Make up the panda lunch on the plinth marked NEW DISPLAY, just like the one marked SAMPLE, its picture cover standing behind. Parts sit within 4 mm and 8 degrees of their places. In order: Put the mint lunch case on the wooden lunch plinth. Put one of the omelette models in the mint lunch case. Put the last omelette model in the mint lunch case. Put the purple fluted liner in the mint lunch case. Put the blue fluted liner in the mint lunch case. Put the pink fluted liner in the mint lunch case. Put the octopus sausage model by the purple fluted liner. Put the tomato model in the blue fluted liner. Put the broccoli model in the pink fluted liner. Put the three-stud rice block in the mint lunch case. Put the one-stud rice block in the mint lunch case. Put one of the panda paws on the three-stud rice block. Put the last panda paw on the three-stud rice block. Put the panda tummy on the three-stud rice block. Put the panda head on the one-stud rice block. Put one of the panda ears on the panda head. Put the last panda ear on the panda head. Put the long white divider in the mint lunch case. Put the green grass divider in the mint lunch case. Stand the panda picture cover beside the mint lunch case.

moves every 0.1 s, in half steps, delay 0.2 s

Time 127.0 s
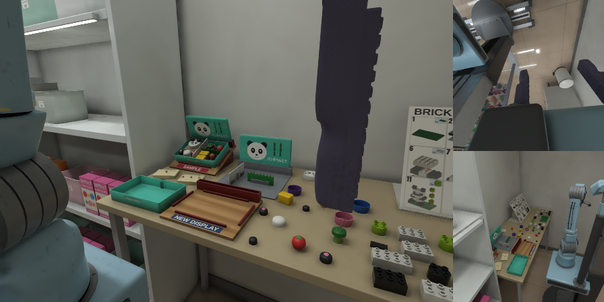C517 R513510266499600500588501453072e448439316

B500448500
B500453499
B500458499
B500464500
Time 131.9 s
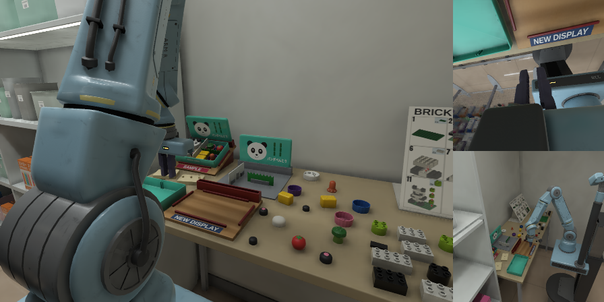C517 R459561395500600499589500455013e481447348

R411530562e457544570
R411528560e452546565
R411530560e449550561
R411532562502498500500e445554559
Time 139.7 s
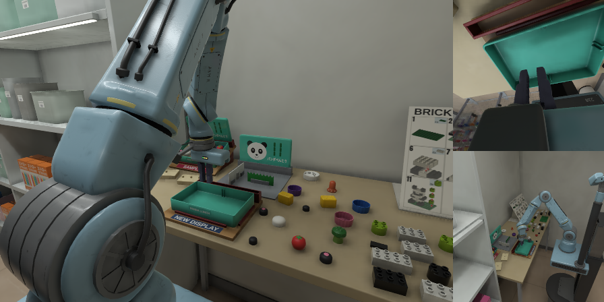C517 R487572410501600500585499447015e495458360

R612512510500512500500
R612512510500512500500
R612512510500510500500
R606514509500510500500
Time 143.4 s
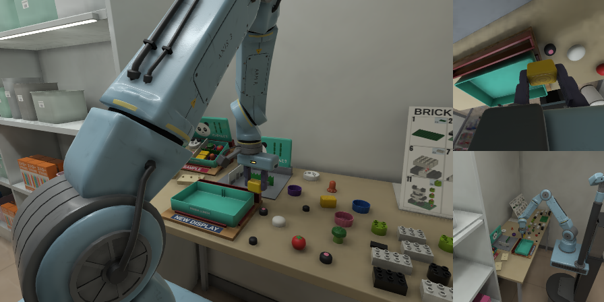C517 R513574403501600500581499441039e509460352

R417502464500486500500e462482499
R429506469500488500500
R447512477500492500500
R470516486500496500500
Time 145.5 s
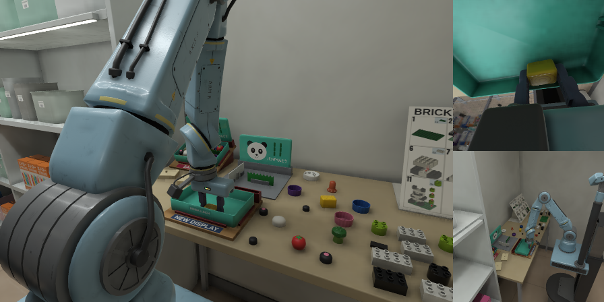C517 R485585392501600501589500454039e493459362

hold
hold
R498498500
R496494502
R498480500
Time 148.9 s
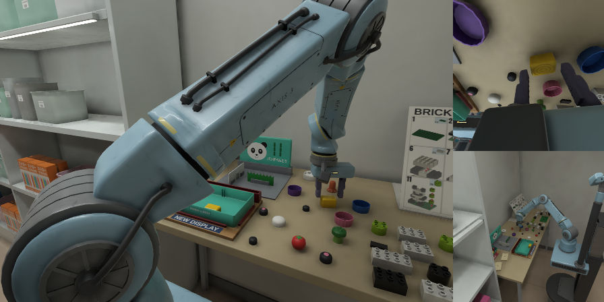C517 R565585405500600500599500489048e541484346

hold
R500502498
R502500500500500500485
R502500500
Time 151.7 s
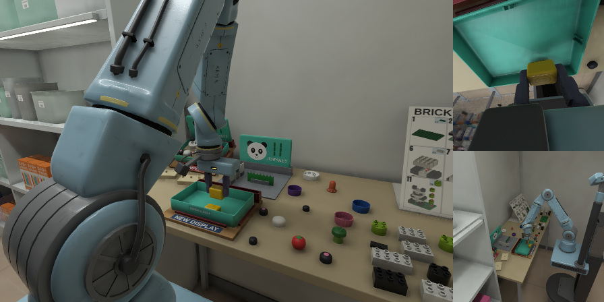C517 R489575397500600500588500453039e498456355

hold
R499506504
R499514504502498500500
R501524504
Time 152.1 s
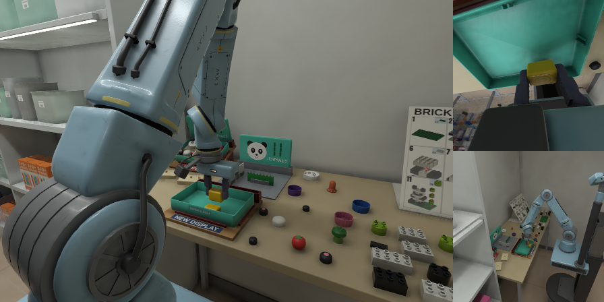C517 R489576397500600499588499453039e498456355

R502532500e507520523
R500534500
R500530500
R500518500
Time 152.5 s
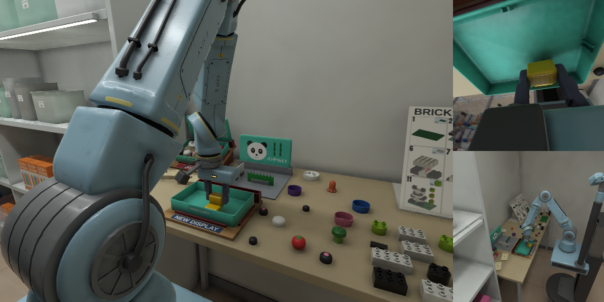C517 R489581398500600500589500454039e499459359

hold
hold
R500500500500500500510
R500500500500500500505
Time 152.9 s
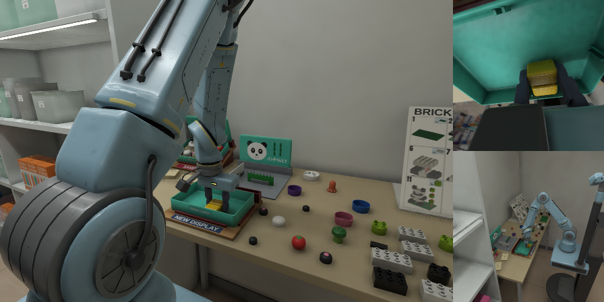C517 R489585398500600500589500454039e498462363

hold
hold
hold
R498498500
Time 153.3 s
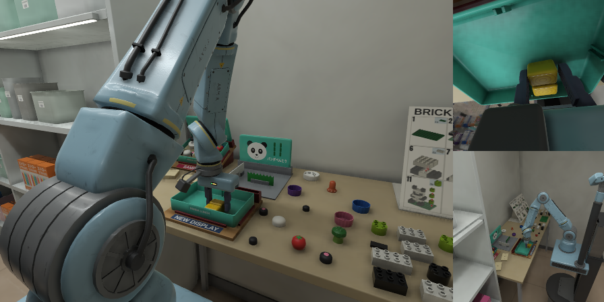C517 R489585398501600500589500454044e498462363

R498492500
R498476500
R504462503500502500500
R526458515500506500500
R554466529498512500468
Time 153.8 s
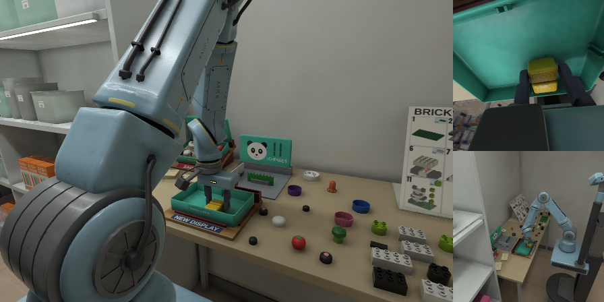C517 R488583398501600500589500454044e498460361

R578482542498518498500
R591498549498522498500
R597508550496524499500
R599510552498526498500
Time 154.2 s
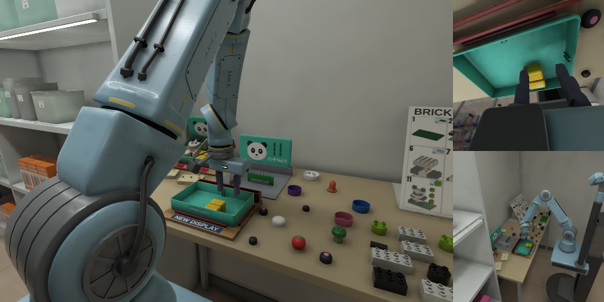C517 R499576404501600499584499446036e503459356

R597510552498526496500e545546520
R597510552498524496500e543548523
R602510553498526496500
R595510552499524496500
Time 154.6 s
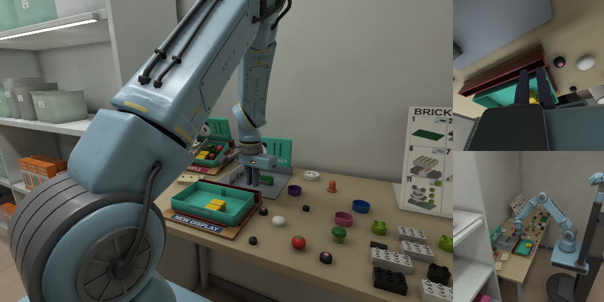C517 R520578415502600496573496432012e513468360

R587512547500522498500
R580516542500520498500
R558518531500516498500
R533520520500508498500
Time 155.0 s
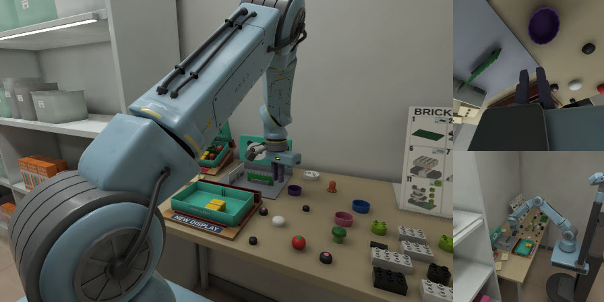C517 R541580426503600494559493420012e521480366

R515512510
hold
hold
hold
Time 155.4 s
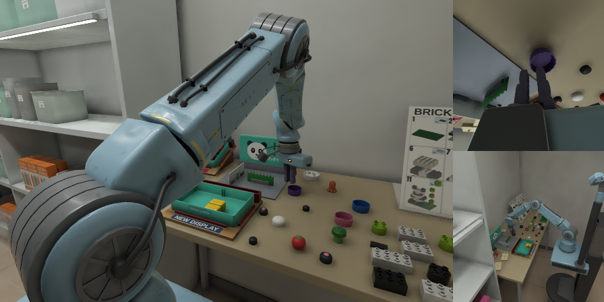C517 R549584431504600493553493416012e524488370

R500516500
R500528498
R501528496
R501520496
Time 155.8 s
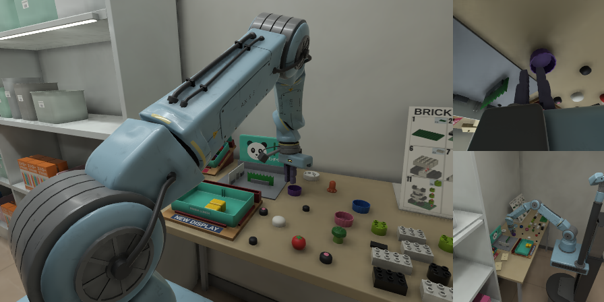C517 R550585431504600494553493416012e524488371

R502512498500502498500
hold
R500500500500500500500
hold
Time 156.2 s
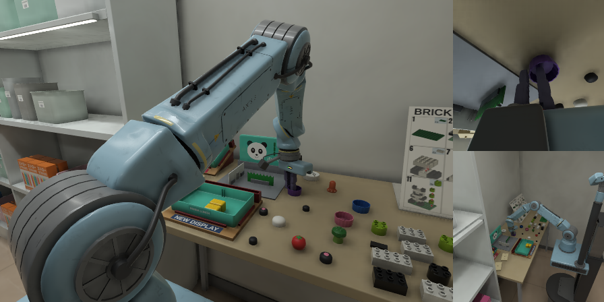C517 R550589430504600494553492415012e525491372

R500500500500500500488
hold
hold
hold
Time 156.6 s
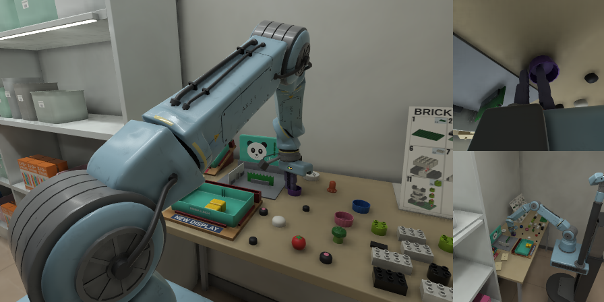C517 R550589430504600494553492415012e525491372

hold
hold
R500492500
R500476500
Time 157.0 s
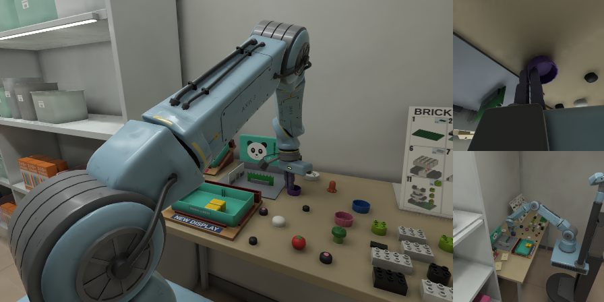C517 R550589430505600493553492415003e524490372

R484462488500504500500
R460458469500512500500e482446472
R440464453500518500500
R428472443500522502500
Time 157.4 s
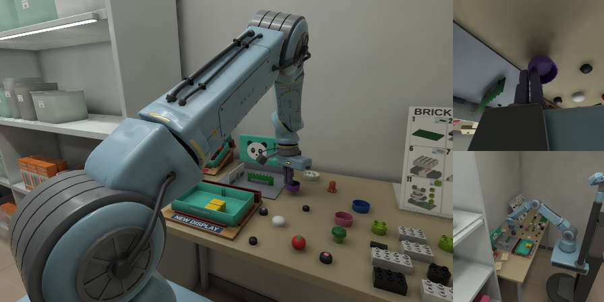C517 R547584428504600493551492414003e523487370

R422478441500524502500
R421480438498526500500
R423482437498524500500
R422482440500524502500
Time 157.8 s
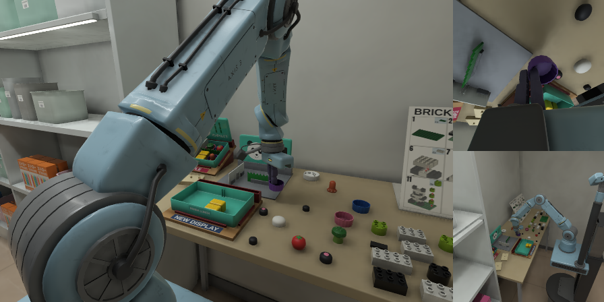C517 R532578416503600493535493407003e516472363

R422482440500524500500
R422484440498526500500
R426490443498524500500e460464475
R433498448500522502500
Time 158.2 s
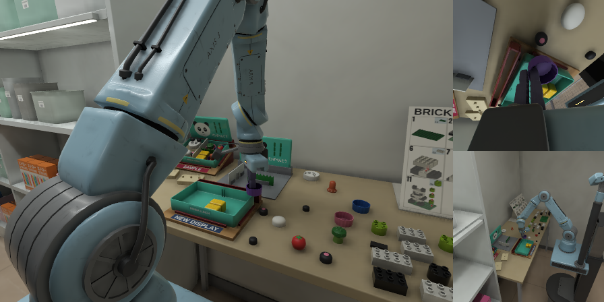C517 R515574402502600493517493402003e505461357

R451510462500514502500
R471524480498506500500
R489522493
R498512498500500500500
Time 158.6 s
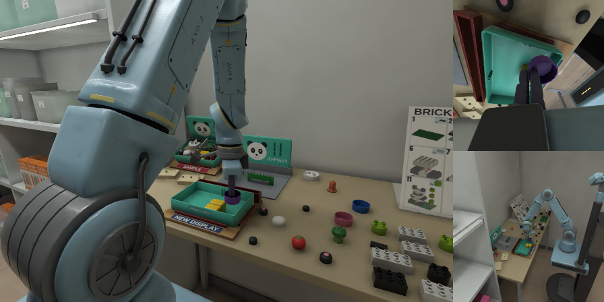C517 R502574393501600492504492400003e497455353

hold
hold
hold
R500508502498500498500
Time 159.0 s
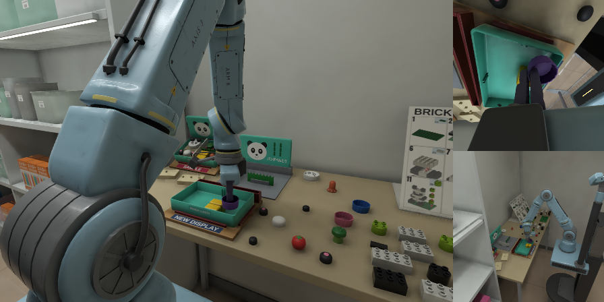C517 R501577392501600492503492400003e497456355

R500516502496500497500
R500526502
R502532500
R502534500
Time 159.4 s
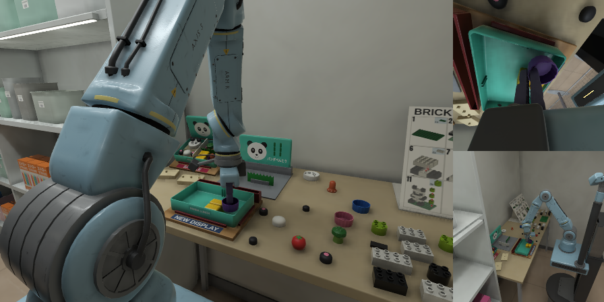C517 R501579392502600490503490401003e496457357

R500528500
R500516500
R500506500
hold
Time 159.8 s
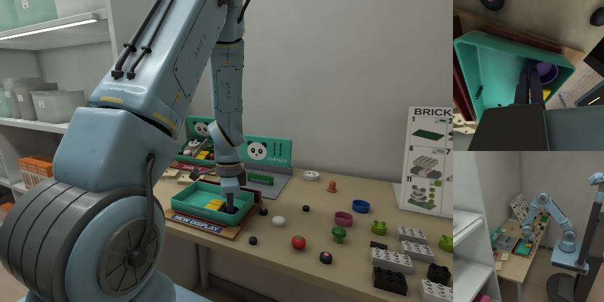C517 R501586392502600490503490401003e497461362

hold
R500502500500500500510
R500502500500500500507
hold
hold
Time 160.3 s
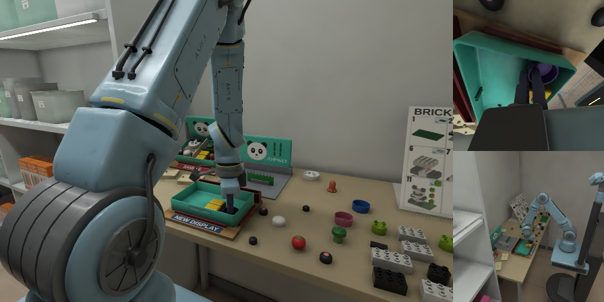C517 R501586392502599490503490401010e497461363

R498498500
R498496502
R500484502
R500468502
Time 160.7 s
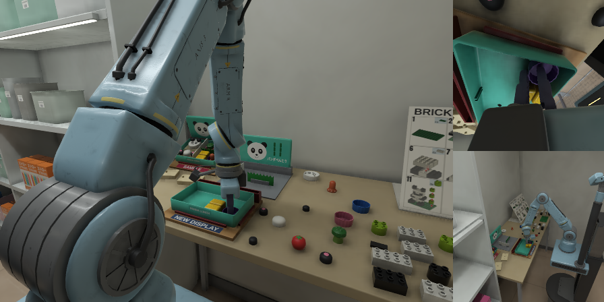C517 R501586392502599490503490401013e497461363

R510456503502498500500
R527448503502496500500
R553458505500490502500
R580480510500480502500
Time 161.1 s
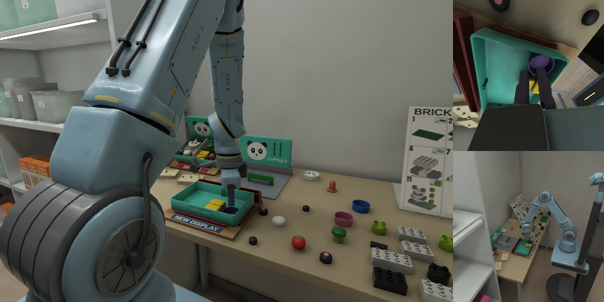C517 R503578393502600491504491401013e496458359

R599498514500474500500
R604506513500472500500
R608510512500472500500e571532489
R608512512502472502500e571536487
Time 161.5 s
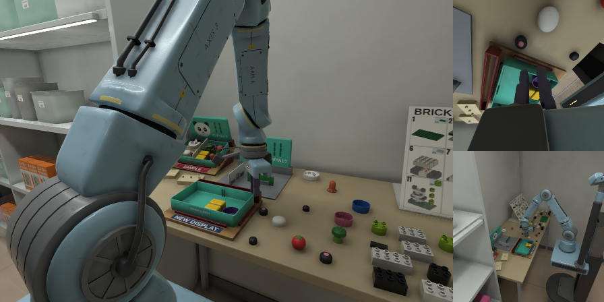C517 R520574395503600491520491402013e504458353

R608510512502470502500e565538490
R607510515500470500500e560540492
R604510513500472498500e558542493
R608510512502472500500e558546493
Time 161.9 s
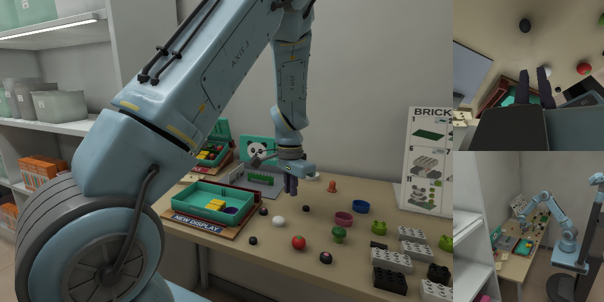C517 R544577398503600492540492409013e519465351

R606510513502472500500e556548495
R607512515500470500500e554554497
R601512513500472500500e550558498
R590512513500476500500
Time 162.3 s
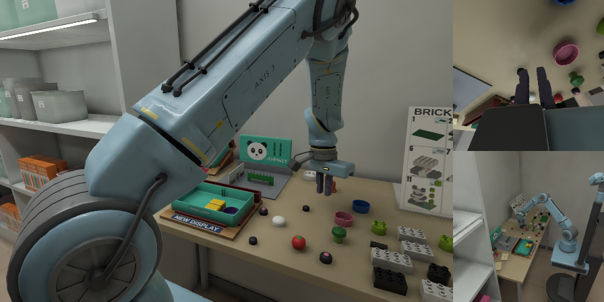C517 R567579401504600494559492420013e532475349

R572516509502480498500
R547520506502488498500
R525516503500494500500
hold
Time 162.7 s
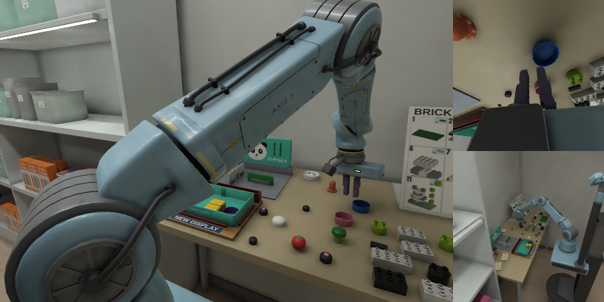C517 R585582403505600495572493431013e541487349

R500502500
hold
hold
hold
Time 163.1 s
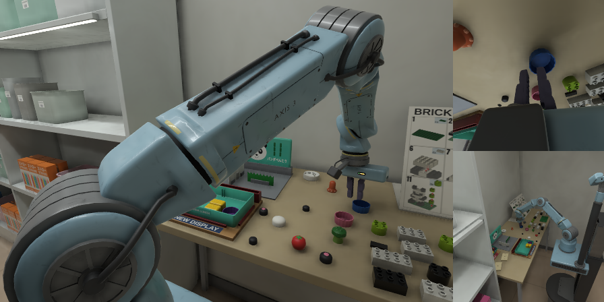C517 R587584403505600494573493432013e543491350

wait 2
R498500502
hold
R500500500
hold
R500502500
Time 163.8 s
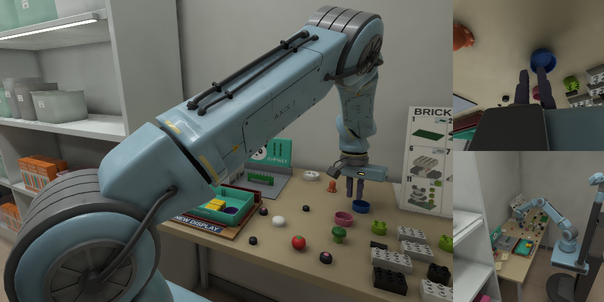C517 R587584403505600495573493432013e543491350

R500514500
R502526498
R504526498
R504520498
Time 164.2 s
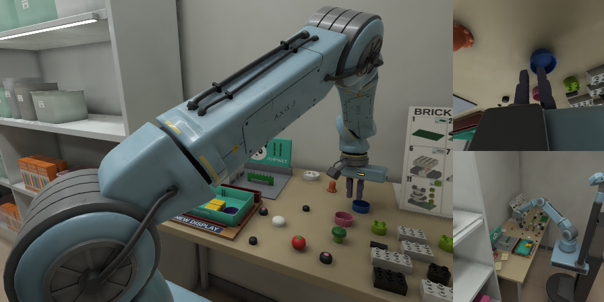C517 R587585403505600495573493432013e543491350

R502512498
hold
R500500500
R500500500500500500487
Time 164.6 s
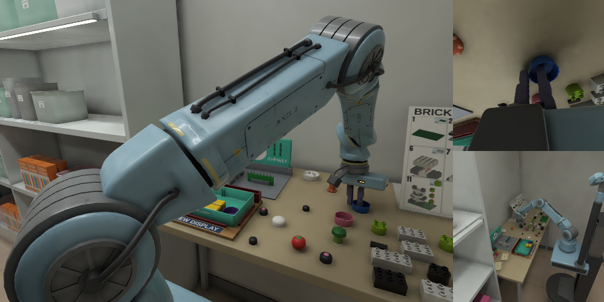C517 R587589403505600494573493432013e544494351

hold
hold
hold
hold
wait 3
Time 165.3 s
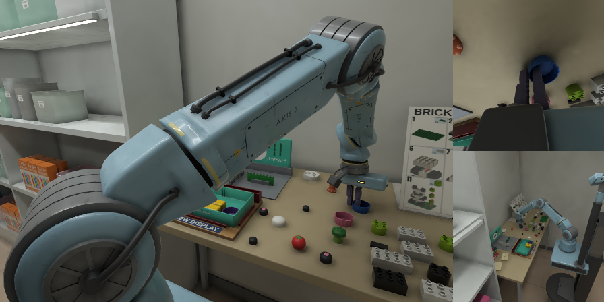C517 R587589402505600495573493432004e544494351

R498498500
R490488501
R478474501
R448470501
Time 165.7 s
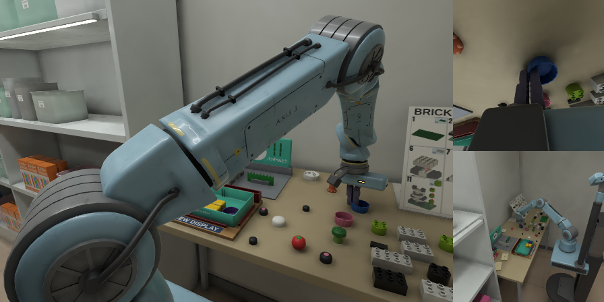C517 R587589402505600494573493432003e544494351

R416474503
R400478503
R395480501e456446500
R393480502e454448502
